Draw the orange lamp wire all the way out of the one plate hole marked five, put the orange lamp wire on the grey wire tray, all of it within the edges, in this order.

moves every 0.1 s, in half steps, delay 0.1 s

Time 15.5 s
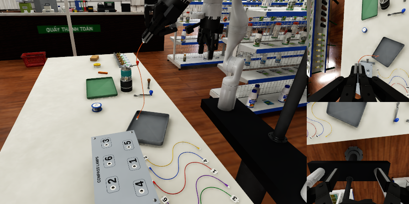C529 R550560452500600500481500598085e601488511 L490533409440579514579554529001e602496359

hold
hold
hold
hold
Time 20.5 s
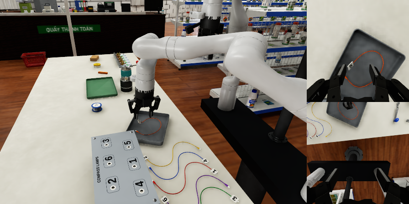C529 R550560452500600500481500598085e601488511 L487621429496599515596500529056e556536375

hold
L500496500
L500486500
L502468500
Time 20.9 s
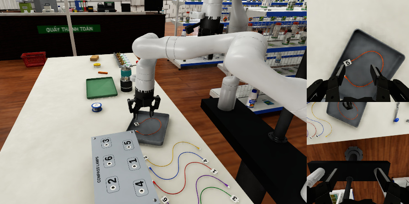C529 R550560452500600500481500598085e601488511 L487620429496599515596500529060e556536375

L506448498
L512432495
L519420491
L527424488
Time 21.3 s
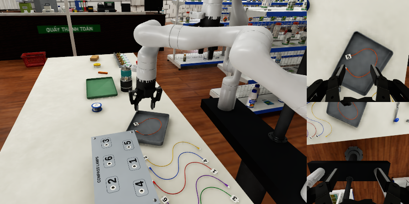C529 R550560452500600500481500598085e601488511 L489608428495599515596500529060e559533376

L531434486
L527454486
L519470493
L512486495
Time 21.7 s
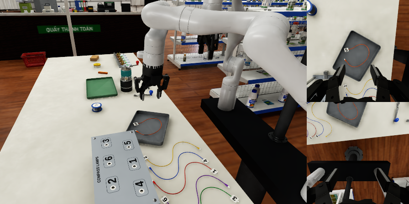C529 R550560452500600500481500598085e601488511 L495595426495599515596500529060e565524373

hold
L500498498
hold
hold
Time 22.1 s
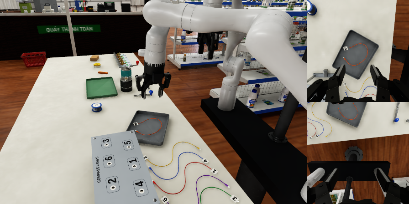C529 R550560452500600500481500598085e601488511 L496593425495599515596500529060e566523372

hold
hold
hold
hold
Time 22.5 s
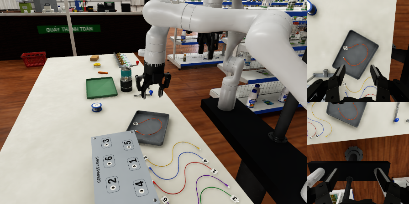C529 R550560452500600500481500598085e601488511 L496593425496599515596500529060e566523373

hold
hold
hold
hold
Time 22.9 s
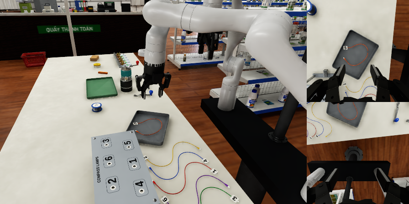C529 R550560452500600500481500598085e601488511 L496593425496599515596500529060e566523373

hold
hold
hold
hold
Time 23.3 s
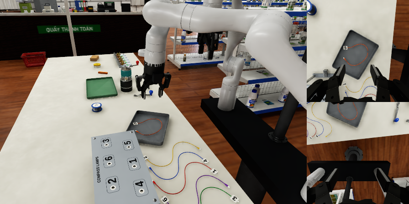C529 R550560452500600500481500598085e601488511 L496593425496599515596500529060e566523373

hold
hold
hold
hold
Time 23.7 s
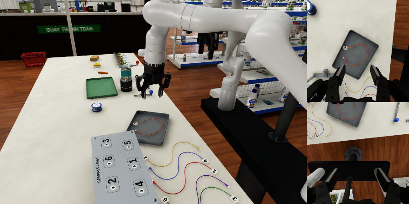C529 R550560452500600500481500598085e601488511 L496593425496599515596500529060e566523373

done
